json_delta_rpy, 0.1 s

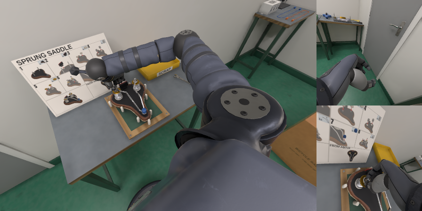R 566 -281 928, 0 1 -100, 60 -80 0, 1, tips 14 35 124, 17 58 126, 7 44 71, -10 40 63, -22 41 57. L 535 303 931, 68 -31 -67, -41 -91 0, 19, tips 15 -23 125, 15 -70 125, 7 -44 74, -10 -41 66, -21 -39 60. Base. Head -50 53. Camera 98 -57 1418, 38 -46 -80, -77 -64 0

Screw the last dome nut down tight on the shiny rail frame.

{"right": {"grip": 0.05, "thumb": {"thumb_x": 0.1, "thumb_y": -2.7, "thumb_z": 0.0}, "index": {"index_x": 0.0, "index_y": 2.0, "index_z": 0.1}}}
